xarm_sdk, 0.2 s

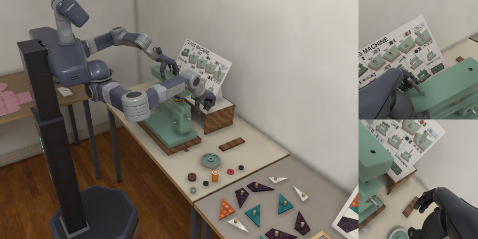R 504 -380 1049, -1 0 -100, 97 25 -1, 39, tips 15 20 125, 23 73 125, 6 73 125, -10 40 66, -21 39 59. L 494 -104 1099, 0 -22 -98, -100 2 0, 50, tips 15 -14 124, 21 -78 126, 4 -78 125, -13 -79 122, -27 -78 109. Base. Camera -303 -1429 1879, 45 70 -56, 84 -54 1
right.set_servo_cartesian([503.6, -380.2, 1049.5, -179.6, -0.2, 104.2])
right.set_gripper_position(341)
right.move_thumb(14.6, 19.7, 124.5)
right.move_index(23.4, 73.3, 125.0)
right.move_middle(6.0, 73.2, 125.4)
right.move_ring(-9.7, 39.9, 65.7)
right.move_little(-21.3, 38.6, 59.0)
left.set_servo_cartesian([493.9, -104.4, 1099.1, -179.9, -12.4, -91.0])
left.set_gripper_position(441)
left.move_thumb(14.6, -13.6, 124.5)
left.move_index(21.1, -78.2, 125.6)
left.move_middle(3.7, -78.5, 125.4)
left.move_ring(-12.5, -78.6, 121.7)
left.move_little(-27.3, -77.8, 108.9)
base.move(0.0, 0.0, 0.0)

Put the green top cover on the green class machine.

right.set_servo_cartesian([503.4, -380.0, 1049.6, -179.6, -0.2, 104.2])
right.set_gripper_position(342)
right.move_thumb(14.7, 19.9, 124.5)
right.move_index(24.2, 74.0, 125.0)
right.move_middle(6.0, 73.8, 125.2)
right.move_little(-20.9, 38.7, 58.3)
left.set_servo_cartesian([493.5, -104.5, 1088.4, -179.8, -12.9, -90.5])
left.set_gripper_position(307)
left.move_thumb(14.1, -52.7, 112.5)
left.move_index(20.9, -58.3, 121.7)
left.move_middle(4.2, -66.4, 122.5)
left.move_ring(-11.5, -73.1, 120.9)
left.move_little(-27.0, -74.2, 108.9)
base.move(0.1, 0.0, 0.0)
